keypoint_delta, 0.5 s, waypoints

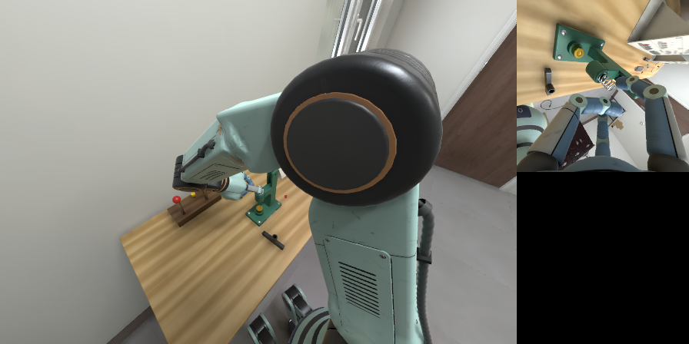R -24 455 403, 52 73 45, 56 -69 46, 38, tips 0 21 119, 26 15 147, -26 15 147. Base. Head -35 42. Camera 640, 0 67 74, 100 0 0

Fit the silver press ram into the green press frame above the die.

R490495507498501495491514492t500459525i500500499m500500500 B500500500 E500500
